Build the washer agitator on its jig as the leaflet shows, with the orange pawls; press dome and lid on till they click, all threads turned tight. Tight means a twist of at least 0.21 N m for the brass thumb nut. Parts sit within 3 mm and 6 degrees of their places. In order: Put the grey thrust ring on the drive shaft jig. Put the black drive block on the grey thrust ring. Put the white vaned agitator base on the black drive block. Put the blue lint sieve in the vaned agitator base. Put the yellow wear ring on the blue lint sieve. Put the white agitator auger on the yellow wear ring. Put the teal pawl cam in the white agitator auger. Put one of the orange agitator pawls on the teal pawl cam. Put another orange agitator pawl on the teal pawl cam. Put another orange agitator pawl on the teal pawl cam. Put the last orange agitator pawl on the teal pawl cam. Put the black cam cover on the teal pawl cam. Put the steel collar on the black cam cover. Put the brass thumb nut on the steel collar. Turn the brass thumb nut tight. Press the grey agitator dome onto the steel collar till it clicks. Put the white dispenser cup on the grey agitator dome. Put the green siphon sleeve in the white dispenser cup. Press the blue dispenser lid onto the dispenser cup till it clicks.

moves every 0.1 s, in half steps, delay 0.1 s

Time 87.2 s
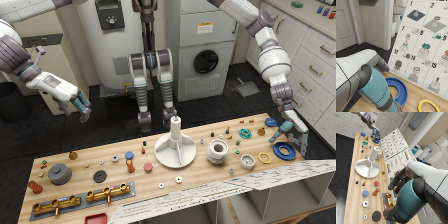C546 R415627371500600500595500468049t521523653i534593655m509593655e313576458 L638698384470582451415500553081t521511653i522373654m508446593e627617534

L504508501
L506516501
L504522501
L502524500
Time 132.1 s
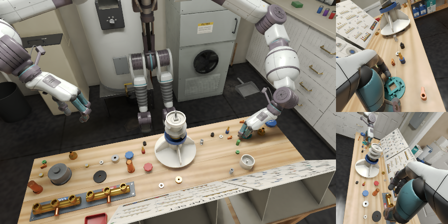C546 R415627371500600500595500468049t521523653i534593655m509593655e313576458 L599706410492599511582500558036t522481642i523403644m508446593e632606517

Lt502496492i502504492
Lt501495494i501504494
Li501504496
Lt500497498i500504499
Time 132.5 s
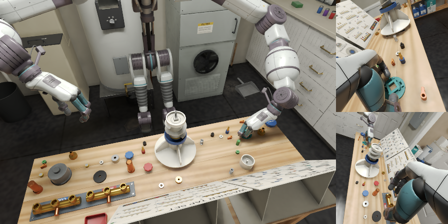C546 R415627371500600500595500468049t521523653i534593655m509593655e313576458 L599706410492599511582500558029t524476634i524408636m508446593e632606517

Lt500498499i500504499
Lt500503502i500501500
L500498500t500500502i500502499m500500499
L500488500t500497501i501504499m500500496
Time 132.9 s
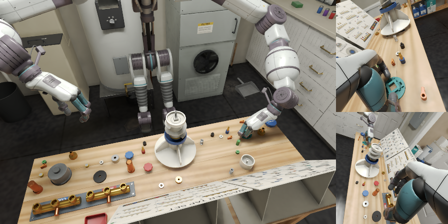C546 R415627371500600500595500468049t521523653i534593655m509593655e313576458 L599706410492599511582500558028t524476634i525410635m508446593e632606517

L500474500t500496499
L498460500t500496498i500504499m500500496
L492450498500502500500t501495497i501505499m500500496
L479432493500506500500t500500499i500500501m500500504
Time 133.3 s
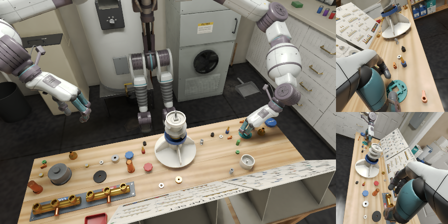C546 R415627371500600500595500468049t521523653i534593655m509593655e313576458 L599699410492599511582500558022t524472634i525414634m508446589e633603518

L464418487500510500500t500497500i500502502m500500505
L446412483500512500500t500497500i500503501
L434414482502512500500t500496500i500505500e506480477
L427418478502514500500t500496500i501505500e502484467
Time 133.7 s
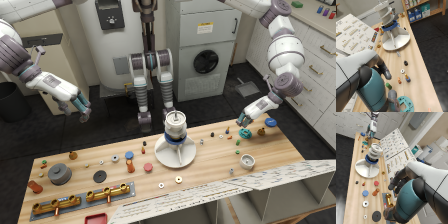C546 R415627371500600500595500468049t521523653i534593655m509593655e313576458 L588680407493599511586500551016t524468633i526419635m508446593e635597516

L423422478502516500500t500496500i501505500
L419426477501516502500i501505500
L417430476501516502500t500497500i500505500
L415432476500518500500t500497500i500505500
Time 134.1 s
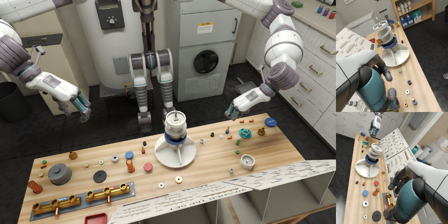C546 R415627371500600500595500468049t521523653i534593655m509593655e313576458 L573666403494599512591500542009t524464633i527424635m508446593e635596510

L411434475500518500500t500497500i501505500
L411438475500518500500t500497500i501505500
L409438474502518500500t500496500i501505500e475504424
L409440474502518500500t500496500i500505500e472500421
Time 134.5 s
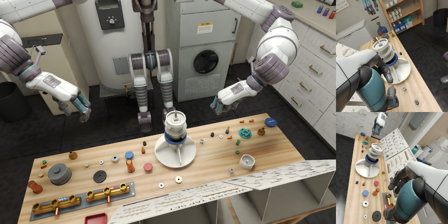C546 R415627371500600500595500468049t521523653i534593655m509593655e313576458 L554652398497599513596499529003t524461633i528430635m508446593e631599497

L408442472500518502500t500495500i500505500e466502420
L406444473500516502500t500495500i500503500e462504419
L406446473500516500500t500495500e456502416
L404448473500516500500t500495500e453500415
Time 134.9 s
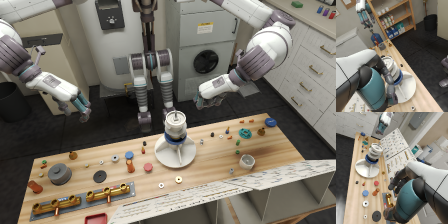C546 R415627371500600501595500468049t521523653i534593655m509593655e313576458 L532638391498599514599499515000t524455634i528435636m508446593e621599475

L404448471500514500500t500495500e448496416
L404456473500512500500t500495500e445496419
L408464474500510502500t500499499i500502499e446496425
L428488481500506502500t500499498m500500497
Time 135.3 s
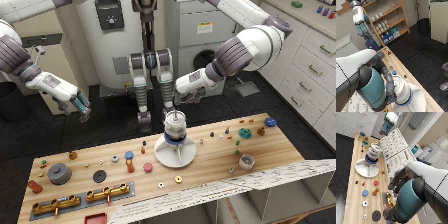C546 R415627371500600500595500468049t521523653i534593655m509593655e313576458 L514629386500599514600499507000t524451634i528434636m508446593e612598462

L454512487500504500500t500499498m500501496
L479528493i500503499
L494532499m500500496
L501522502
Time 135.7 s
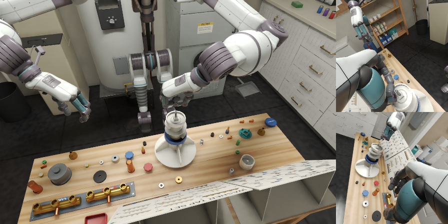C546 R415627371500600500595500468049t521523653i534593655m509593655e313576458 L505633384500599514600499504000t524452633i528435636m508446589e605601454

Lm500499497
hold
hold
L514500503i500501499
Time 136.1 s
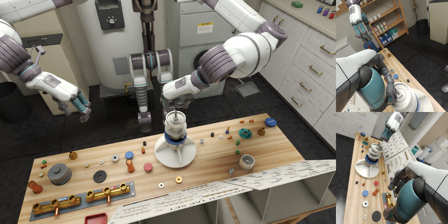C546 R415627371500600500595500468049t521523653i534593655m509593655e313576458 L505634384500599514600500504000t524452633i528435636m508445586e605601454

L533500510500498500500t500505503i499494503m500500501
L558514516500494502500t498519508i496478508m500500503
L575532522500490502500t498524509i495469509m500499504
L589544525500488500500t498524507i496473506m500500503
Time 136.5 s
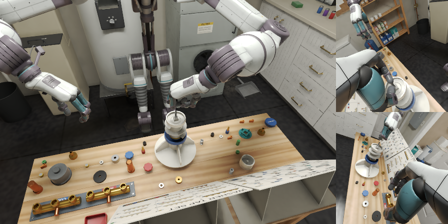C546 R415627371500600500595500468049t521523653i534593655m509593655e313576458 L514636386499599514600500507008t523462638i525422641m509445588e609601459

L592548526500488500500t499516503m500500504e551500578
L591554526502486500500t499508501e551496580
L591556526502484500500
L590558528500482500500
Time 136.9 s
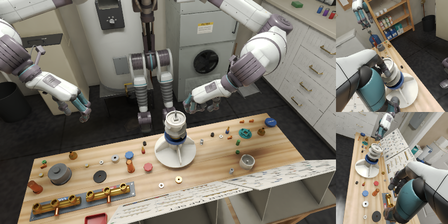C546 R415627371500600500595500468049t521523653i534593655m509593655e313576458 L533646392497599514599500517038t521482643i522402645m508445592e620602476

L591554526498482500500t501500500
L591556526500482500500
L591558526500482500500
L589560525500482498500
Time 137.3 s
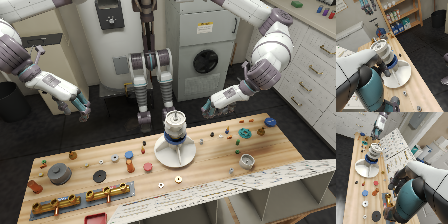C546 R415627371500600500595500468049t521523653i534593655m509593655e313576458 L555660398495599513595501532038t522482643i522402645m508445592e629602497

L587560525500482498500e522486563
L587562525500482500500e521484560
L589562525500482500500
L588562527500484500500
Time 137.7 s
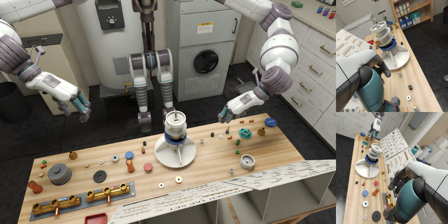C546 R415627371500600500595500468049t521523653i534593655m509593655e313576458 L571671403493599513590501543039t522482643i522402645m508445592e633599507

L585562524498484500500
L583566524498486500500
L581568523500488498500
L565566520500490498500
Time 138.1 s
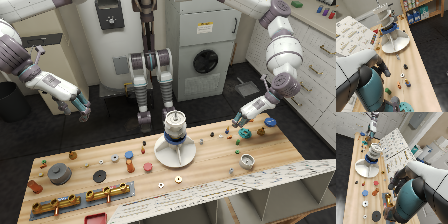C546 R415627371500600500595500468049t521523653i534593655m509593655e313576458 L592687409492599512585501553039t522482643i522402645m508445592e635600518

L546562513
L523552508500498500500e494512499
L508538502
L500520498
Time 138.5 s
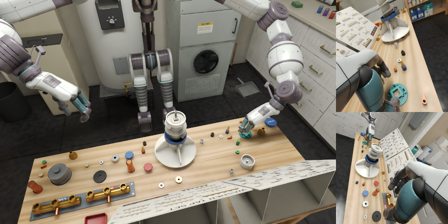C546 R415627371500600500595500468049t521523653i534593655m509593655e313576458 L598698410491599512583501556039t522482643i522402645m508445592e633603518

hold
hold
hold
Lt499502503i499498502
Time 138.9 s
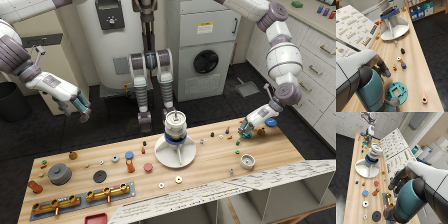C546 R415627371500600500595500468049t521523653i534593655m509593655e313576458 L598699410491599511583501556039t522482643i522402645m508445592e633603518

L504504501500498498500t499502505i499497505
L506506501i499498504
L504510501
L502510500
L500512500
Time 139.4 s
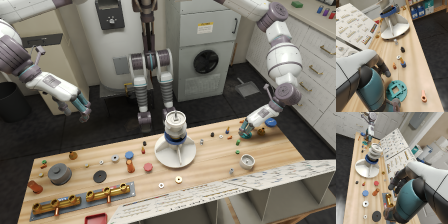C546 R415627371500600500595500468049t521523653i534593655m509593655e313576458 L599701411492599512583500556042t521484648i521399650m508445592e633604518

L500512500t500501500
L500512500
L500510500
L500510500
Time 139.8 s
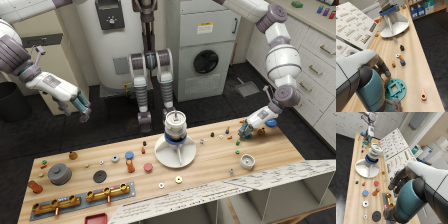C546 R415627371500600500595500468049t521523653i534593655m509593655e313576458 L599703411492599512583500556042t521485648i521399650m508445592e632605517

L500512500
L500512500
L500512500
L500512500
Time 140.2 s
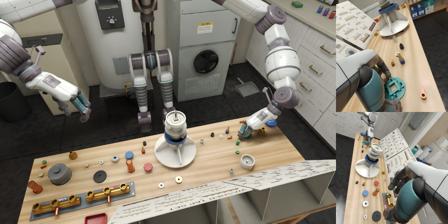C546 R415627371500600500595500468049t521523653i534593655m509593655e313576458 L599705410492599512583500556043t521485648i521399650m508445592e632606517

L500500500
hold
Lt500500501
hold
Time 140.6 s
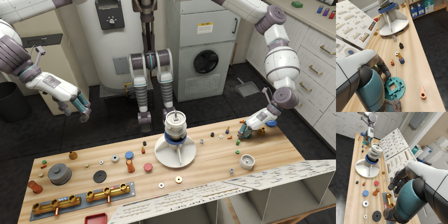C546 R415627371500600500595500468049t521523653i534593655m509593655e313576458 L599705410492599512583500556043t521485648i521399650m508445592e632606517

hold
Lt498500500
Lt499499498i500501498
L500502500t501495491i502505492
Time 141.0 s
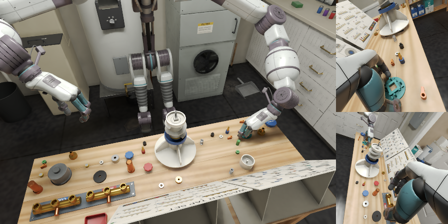C546 R415627371500600500595500468049t521523653i534593655m509593655e313576458 L599705410492599512583500556042t521485648i521399649m508445592e632606517

L500504500i502505492
L500502500t502496492i502504492
Lt502496492i502504492
Lt501496493i501504494
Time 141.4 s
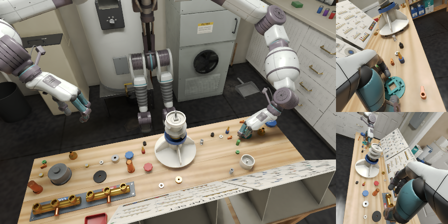C546 R415627371500600500595500468049t521523653i534593655m509593655e313576458 L599706410492599512583500556034t523479639i524405640m508445592e632607517

Lt501496495i501504496
Lt500497498i500504499
Lt500497500i500505500
Lt500502502i500501500
Lt500499501i500502499m500501499
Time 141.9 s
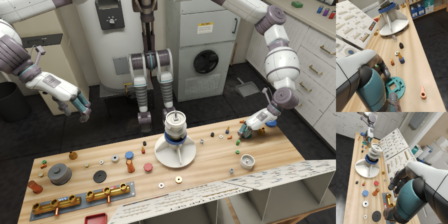C546 R415627371500600500595500468049t521523653i534593655m509593655e313576458 L599706410492599512583500556028t524475634i525410635m508445592e632606517

Lt500497501i500503499m500501496
L500500500t500497500i500502499
L500496500t501495498i501504500m500500496
L500494500i501505499m500500496
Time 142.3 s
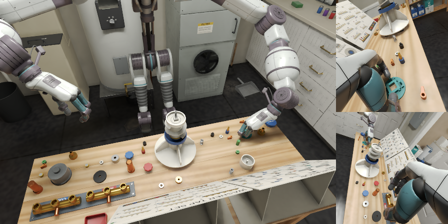C546 R415627371500600500595500468049t521523653i534593655m509593655e313576458 L599705410492599512583500556027t524475635i525410635m509446589e632606517

L500488500
L500484500t500495498i500506498m500500496
L500482500
L500488500t500494498i501507498m500500496
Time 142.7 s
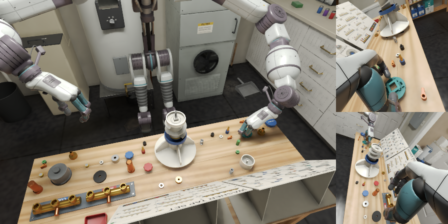C546 R415627371500600500595500468049t521523653i534593655m509593655e313576458 L599703410492599512583500556027t524475634i525410635m509446584e632605517

hold
Lm500499497
L500500500
L500498500
L500488500m500499498
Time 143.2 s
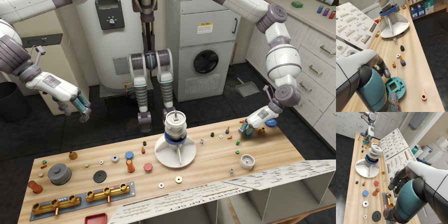C546 R415627371500600500595500468049t521523653i534593655m509593655e313576458 L599702410492599512583500556027t524475634i525410636m509445580e633604518

L498474500
L494464499
L484458496500502498500
L465448490500504498500
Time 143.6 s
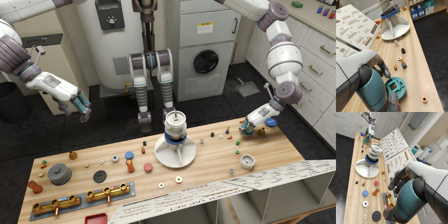C546 R415627371500600500595500468049t521523653i534593655m509593655e313576458 L598696410492599512583500556028t524475634i525410636m509444578e634601519

L445438483500508500500
L428434481500510502500
L421432479500512502500e499492471
L419432477500514500500e497494462
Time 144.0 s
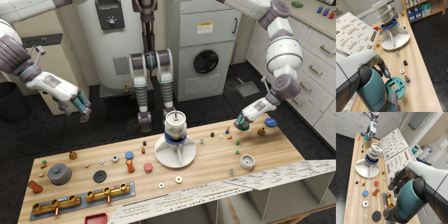C546 R415627371500600500595500468049t521523653i534593655m509593655e313576458 L586683407493599511586500551028t524475634i525410636m509444578e634599515

L420432475500516500500e494500455
L417436476502516500500e489506450
L415436476502516500500e486506447
L416434474500516502500e483506442
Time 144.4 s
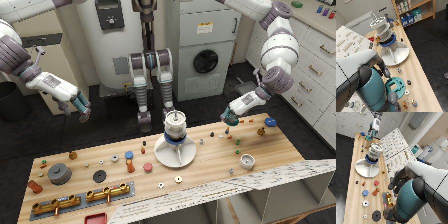C546 R415627371500600501595500468049t521523653i534593655m509593655e313576458 L570671403495599512591499542028t524475634i525410636m509444578e633600508

L415438478500518502500e482508438
L415438478502518500500e479508433
L416434474502518500500e474504430
L416436474500518500500
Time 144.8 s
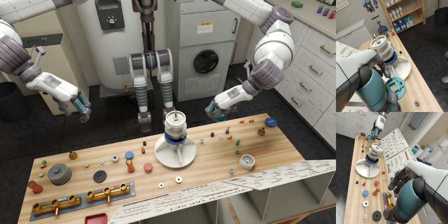C546 R415627371500600500595500468049t521523653i534593655m509593655e313576458 L552657397497599513595499531028t524475634i525410636m509444578e629601495

L415440476500516500500
L413442477501516502500
L413440475500516502500
L411442475500514500500
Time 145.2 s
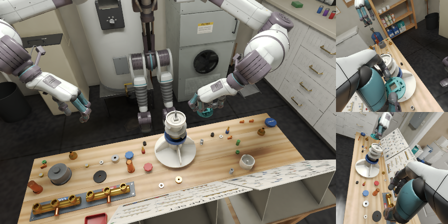C546 R415627371500600500595500468049t521523653i534593655m509593655e313576458 L532642391498599513599500517028t524475634i525410636m509444578e619601474

L411444475500512500500e454488419
L413446475500512500500e453484421
L417452476500510500500
L434478482500506502500
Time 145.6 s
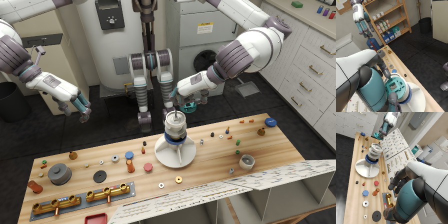C546 R415627371500600500595500468049t521523653i534593655m509593655e313576458 L515631387499599513600499509028t524475634i525410636m509444578e612599462

L458506488500504502500
L481524495
L496530499
L502520500
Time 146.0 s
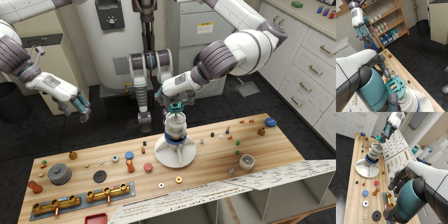C546 R415627371500600500595500468049t521523653i534593655m509593655e313576458 L505632384500599514600500505028t524475634i525410636m509444578e605601454

hold
L498500500
hold
hold
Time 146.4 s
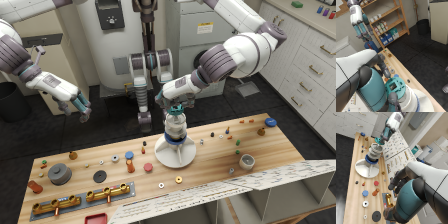C546 R415627371500600500595500468049t521523653i534593655m509593655e313576458 L505633384499599513600500505028t524475634i525410636m509444578e605602455

hold
L502502500
L502506500
L502510499
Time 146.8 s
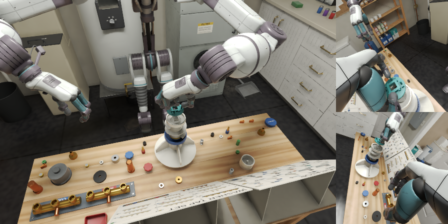C546 R415627371500600500595500468049t521523653i534593655m509593655e313576458 L505634384499599513600500505028t524475634i525410636m509444578e605602455

L500510498
L500510498
L502510500500498502500
L502510500
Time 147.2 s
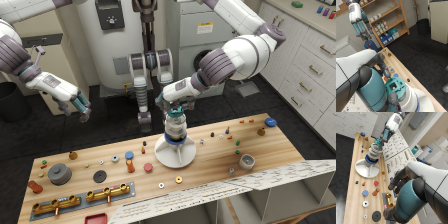C546 R415627371500600500595500468049t521523653i534593655m509593655e313576458 L505636384499599513600501505028t524475634i525410636m509444578e605603456

L502510500
L502510500502500500500
L502512500
L500512498
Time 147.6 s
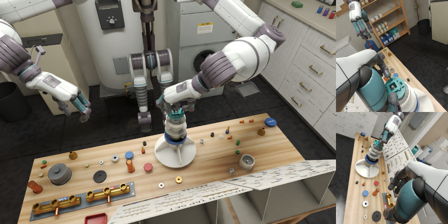C546 R415627371500600500595500468049t521523653i534593655m509593655e313576458 L506638384498599514600501506028t524475634i525410636m509444578e605604456

L500512498500498502500
L502510499
L502510500
L502510499
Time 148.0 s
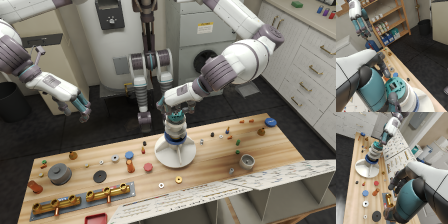C546 R415627371500600500595500468049t521523653i534593655m509593655e313576458 L506641383497599514600502507028t524475634i525410636m509444578e605606457

L500510498
L500510500
L500510500
L500512500
